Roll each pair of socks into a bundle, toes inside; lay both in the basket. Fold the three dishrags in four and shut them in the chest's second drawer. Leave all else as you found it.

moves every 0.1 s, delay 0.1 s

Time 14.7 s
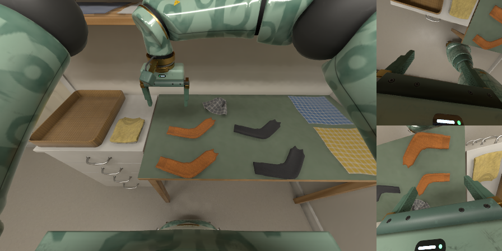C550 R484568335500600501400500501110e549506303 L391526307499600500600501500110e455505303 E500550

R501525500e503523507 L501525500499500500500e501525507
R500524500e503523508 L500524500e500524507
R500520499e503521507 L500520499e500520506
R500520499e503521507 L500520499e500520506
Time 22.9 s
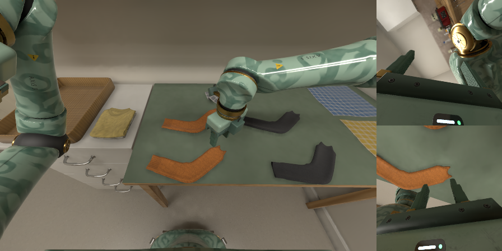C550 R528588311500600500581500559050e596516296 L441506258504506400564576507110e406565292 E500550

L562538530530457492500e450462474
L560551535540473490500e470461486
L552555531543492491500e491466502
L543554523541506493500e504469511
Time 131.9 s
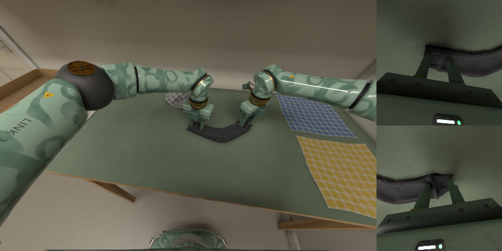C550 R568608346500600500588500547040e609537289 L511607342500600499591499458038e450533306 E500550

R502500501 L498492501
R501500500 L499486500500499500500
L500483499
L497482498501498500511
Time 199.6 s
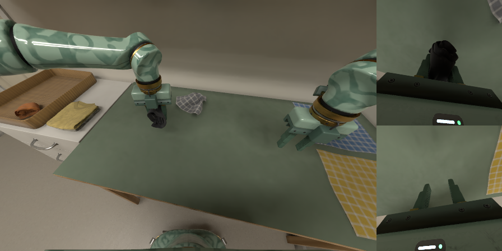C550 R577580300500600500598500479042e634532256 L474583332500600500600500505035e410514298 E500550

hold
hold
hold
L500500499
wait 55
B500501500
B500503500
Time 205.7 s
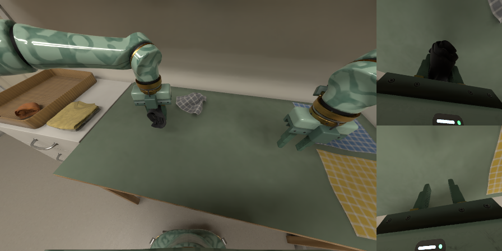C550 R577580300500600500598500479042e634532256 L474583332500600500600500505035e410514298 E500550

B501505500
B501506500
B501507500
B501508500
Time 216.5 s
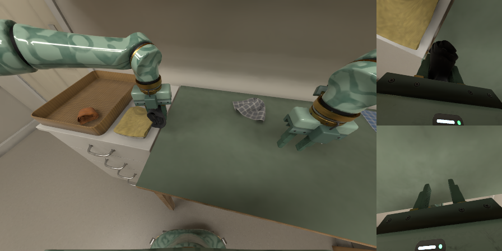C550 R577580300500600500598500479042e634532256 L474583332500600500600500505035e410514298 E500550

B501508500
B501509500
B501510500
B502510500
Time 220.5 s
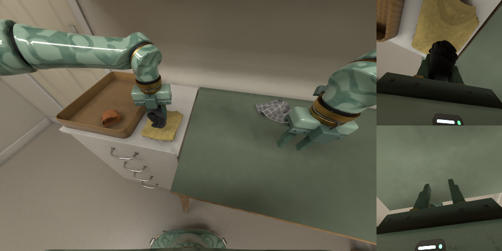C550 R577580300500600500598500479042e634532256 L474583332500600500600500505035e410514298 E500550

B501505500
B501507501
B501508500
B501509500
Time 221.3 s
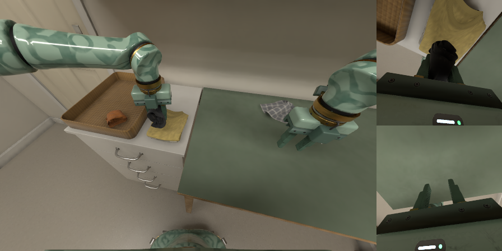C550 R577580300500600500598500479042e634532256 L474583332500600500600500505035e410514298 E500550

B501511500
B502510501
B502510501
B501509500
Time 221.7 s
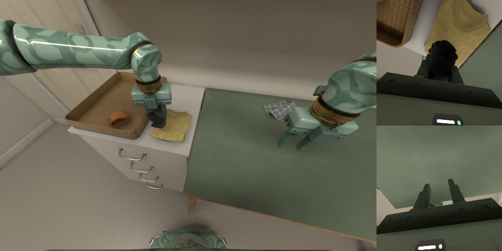C550 R577580300500600500598500479042e634532256 L474583332500600500600500505035e410514298 E500550

B501508500
B501506500
B501505500
B500504500
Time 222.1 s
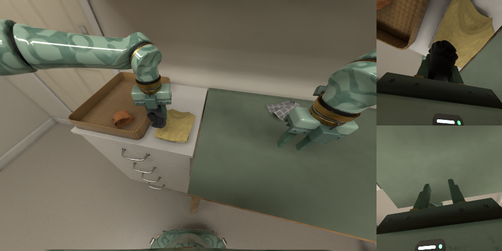C550 R577580300500600500598500479042e634532257 L474583332500600500600500505035e411514298 E500550

B500503500
hold
B501502500
B501504500
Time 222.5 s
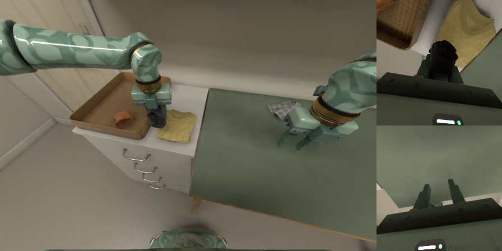C550 R577580300500600500598500479042e634532257 L474583332500600500600500505035e411514298 E500550

B501507500
B501510500
B502513501
B502515501
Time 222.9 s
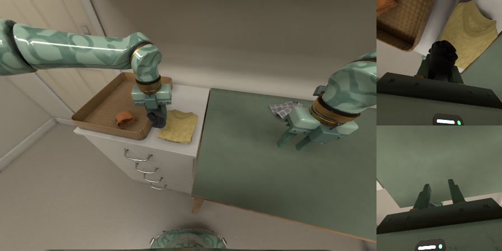C550 R577580300500600500598500479042e634532257 L474583332500600500600500505035e410514298 E500550

B502516500
B502516500
B502516500
B502515500
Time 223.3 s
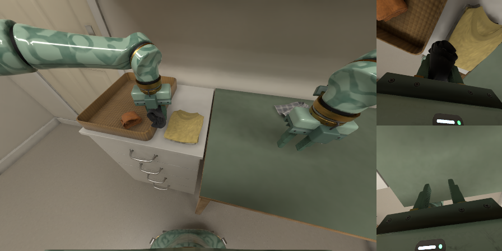C550 R577580300500600500598500479042e634532256 L474583332500600500600500505035e411514298 E500550

B502514500
B502512501
B502510501
B501507500
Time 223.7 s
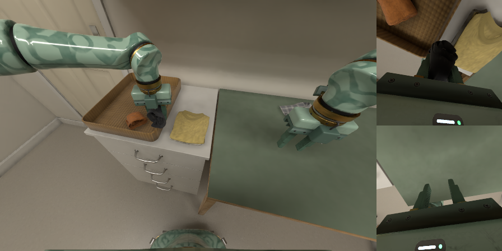C550 R577580300500600500598500479042e634532256 L474583332500600500600500505035e411514298 E500550

hold
hold
hold
hold
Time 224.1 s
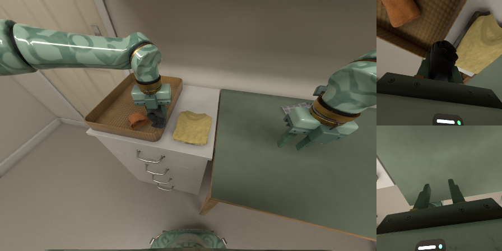C550 R577580300500600500598500479042e634532257 L474583332500600500600500505035e410514298 E500550

hold
L486500507500494500500
L472500515500487500500
L464501519500484500500
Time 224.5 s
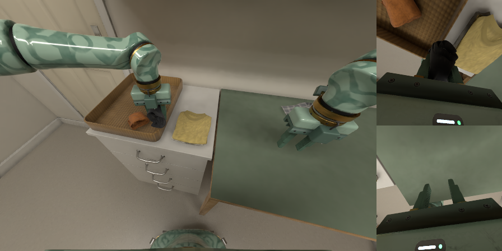C550 R577580300500600500598500479042e634532256 L472583333500600500600500508035e409514298 E500550

L464501519500485500500
L465500519500485500500
L466500519500484500500
L465501519500484500500
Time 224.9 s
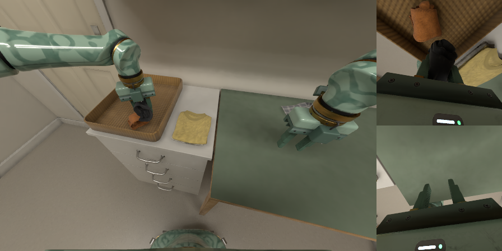C550 R577580300500600500598500479042e634532256 L457583341500600500595500530035e402516295 E500550

L465501518500485501500
L465500518500485501500
L466500519500485500500
L465501519500484500500
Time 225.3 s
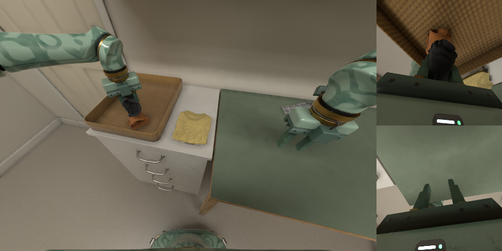C550 R577580300500600500598500479042e634532256 L443583349500600500586500551035e398517293 E500550

L466502518501485501500
L472504516501487501500
L479507514500489500500
L482509513500489500500
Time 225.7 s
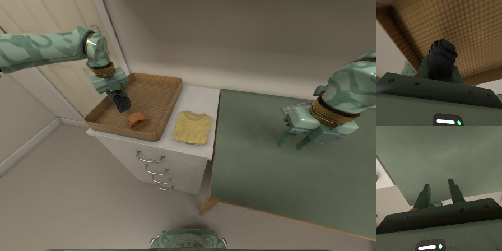C550 R577580300500600500598500479042e634532256 L429584357500600500573500568035e397519292 E500550

L482509513501490501500
L482509513501490501500
L483510512500490500500
L488513508500493500500
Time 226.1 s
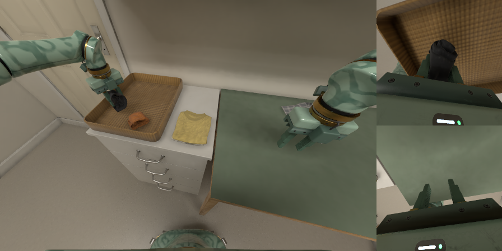C550 R577580300500600500598500479042e634532256 L421588363500600500562500578035e399523294 E500550

L493515504500496500500
L495517502501497500500
L496517502
L497516501500499501500
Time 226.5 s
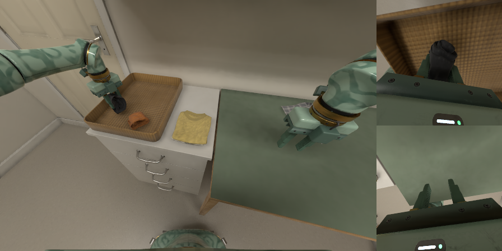C550 R577580300500600500598500479042e634532256 L418595366500600500556500583035e400527296 E500550

L499514501
L500514500
L500512499
L500507499
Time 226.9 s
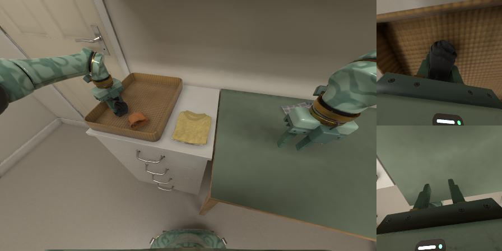C550 R577580300500600500598500479042e634532256 L417601366500600500555500584035e401531297 E500550

hold
hold
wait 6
L500500499
L500502500
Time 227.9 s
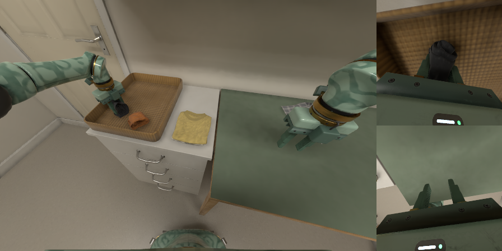C550 R577580300500600500598500479042e634532256 L417603366500600500555500583035e402532297 E500550

L500503500
L500504500
L500505499
L500505499
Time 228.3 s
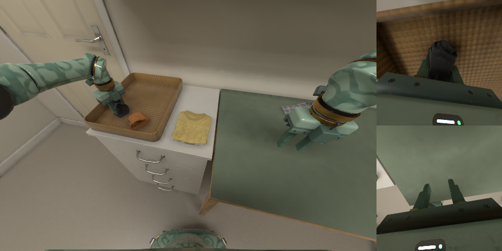C550 R577580300500600500598500479042e634532256 L417605366500600500555500583035e402533297 E500550

L500505499
L500505500
L500505500
L500499499
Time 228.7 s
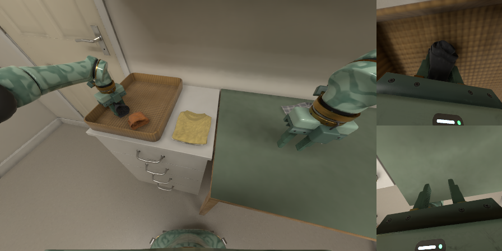C550 R577580300500600500598500479042e634532257 L417607366500600500555500583035e402534297 E500550

hold
hold
L500499500
hold
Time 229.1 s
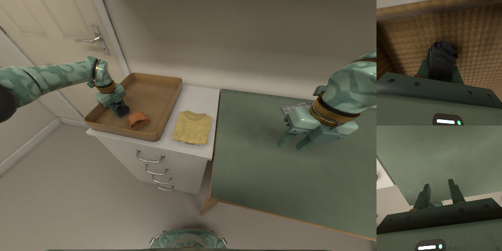C550 R577580300500600500598500479042e634532256 L417607366500600500555500583035e402534297 E500550

hold
L499499498500500499508
L498499497500500499516
L497499496
L498499496500500500509
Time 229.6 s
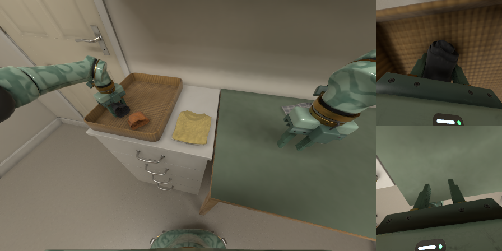C550 R577580300500600500598500479042e634532256 L417607366501600500555500583051e401534297 E500550

L498499496
L497500496500500500508
L497500495
L498499495500500500508
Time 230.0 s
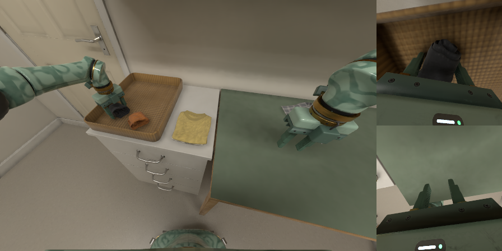C550 R577580300500600500598500479042e634532256 L416607364501600500555500583068e399534295 E500550

L498499496
L498499496500499500509
L497499496
L498499496500500500507
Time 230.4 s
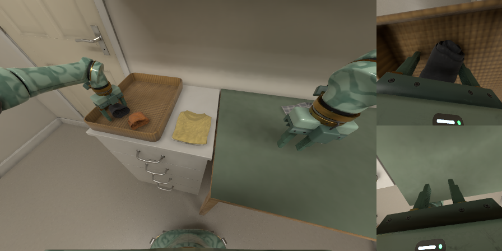C550 R577580300500600500598500479042e634532256 L415607362501600500555500584085e397533294 E500550

L498498497
L499498498500500500508
L499497499
L500496499
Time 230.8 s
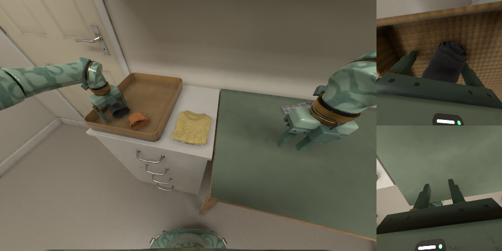C550 R577580300500600500598500479042e634532256 L414606361501600500555500584100e396533293 E500550

L500492499
L500488499
L500486500
L500486500
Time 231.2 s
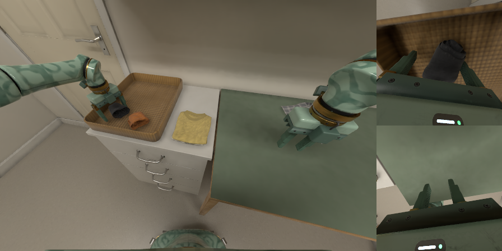C550 R577580300500600500598500479042e634532256 L414603361501600500555500584100e395531293 E500550

L501486500
L501486500
L500485500
L501485500
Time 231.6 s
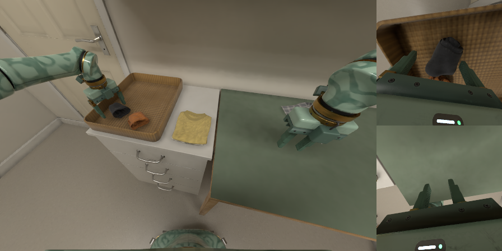C550 R577580300500600500598500479042e634532256 L414598361500600500554500584100e395528292 E500550

L504485496
L508484494
L509483491
L509483491
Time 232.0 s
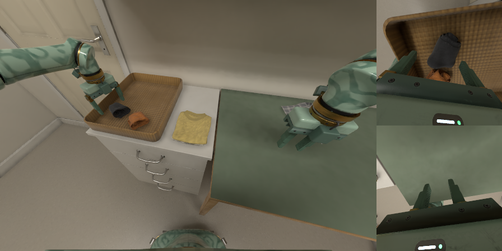C550 R577580300500600500598500479042e634532256 L416591360500600500554500584100e394525291 E500550

L509484491
L509484492
L506490495
hold
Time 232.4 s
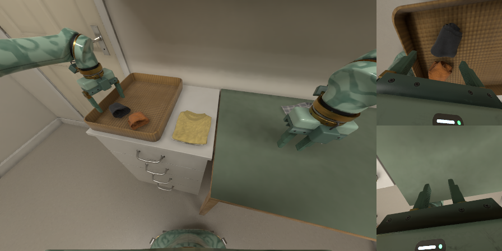C550 R577580300500600500598500479042e634532256 L419585357500600500554500584100e393521289 E500550

hold
hold
hold
B500498499
B500492497
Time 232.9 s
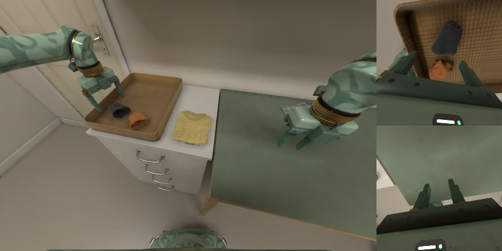C550 R577580300500600500598500479042e634532256 L420584356500600500554500584100e393520289 E500550

B500484495
B500475492
B500466488
B500459485
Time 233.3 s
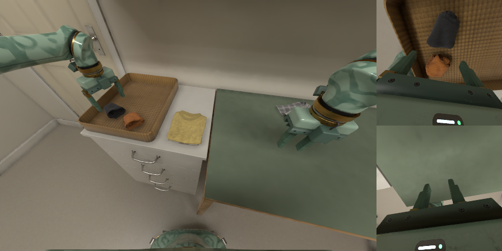C550 R577580300500600500598500479042e634532256 L420584356501600500554500584100e393520289 E500550

B500453483
B499447482
B499442480
B499438478
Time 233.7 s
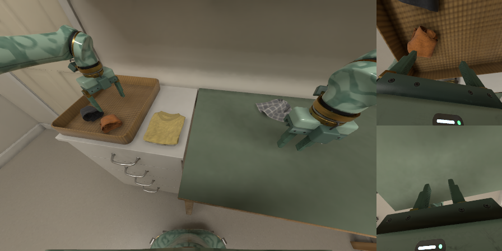C550 R577580300500600500598500479042e634532256 L420584356501600500554500584100e393520289 E500550

B499435477
B499434477
B499435477
B499437478
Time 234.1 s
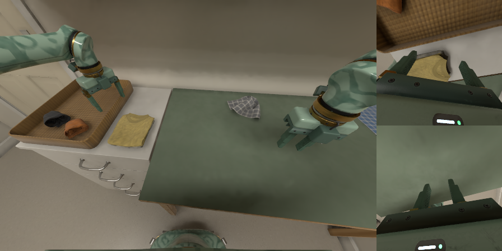C550 R577580300500600500598500479042e634532256 L420584356500600500554500584100e393520289 E500550

B499439479
B499443480
B500447481
B500453484
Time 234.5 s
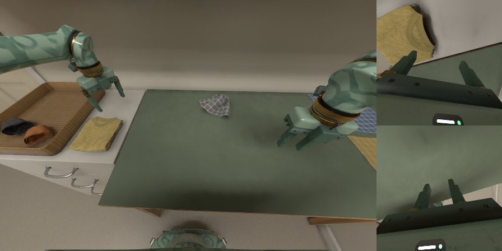C550 R577580300500600500598500479042e634532256 L420584356500600500554500584100e392520289 E500550

B500461486
B500469489
B500476492
B500484495
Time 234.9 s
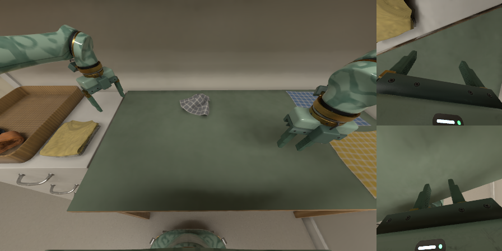C550 R577580300500600500598500479042e633532256 L420584356500600500554500584100e392520289 E500550

hold
hold
hold
hold
